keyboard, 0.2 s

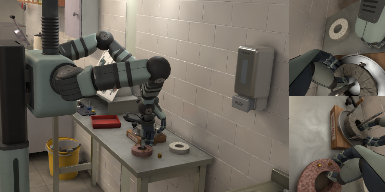R 29 629 1559, -8 96 -25, 27 27 93, 20, tips 12 21 104, 18 53 105, 4 53 105, -10 48 102. L 73 590 1686, -25 97 7, -93 -26 27, 31, tips 12 -17 105, 18 -62 106, 3 -60 105, -10 -61 102. Base. Camera 1394, 1 25 97, 100 -5 0

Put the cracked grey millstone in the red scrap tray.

R> d1 x14 thumb -1 -20 9 index 1 12 5 middle 0 6 3 ring 0 1 1 L> x9 thumb 0 -7 0 index 0 6 0 middle 0 7 0 ring 0 6 0
